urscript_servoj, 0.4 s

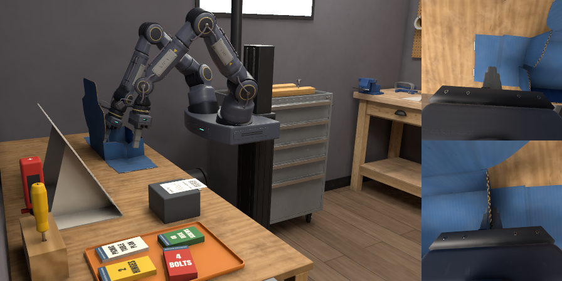R joints -23 57 -28 102 -30 -1 37, 567 -165 18, 46 0 -89, 0 -100 0, 2. L joints -10 42 -10 99 -29 32 26, 528 187 85, 20 2 -98, 2 -100 -1, 0. Torso joints 583. Base. Camera 973 1578 494, -47 -84 -26, -88 48 1
servoj([-0.3963, 0.9968, -0.4960, 1.7768, -0.5240, -0.0154, 0.6414]) # right
rq_move(249) # right
servoj([-0.1771, 0.7358, -0.1662, 1.7206, -0.5037, 0.5634, 0.4607]) # left
rq_move(255) # left
set_torso([0.583])
set_base([0.000, 0.000, 0.0000])

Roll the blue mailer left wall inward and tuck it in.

servoj([-0.3909, 1.0247, -0.4958, 1.7661, -0.5217, -0.0308, 0.6431]) # right
rq_move(254) # right
servoj([0.0503, 0.8561, -0.0976, 1.5319, -0.4299, 0.7444, 0.2293]) # left
set_base([0.000, 0.000, 0.0001])
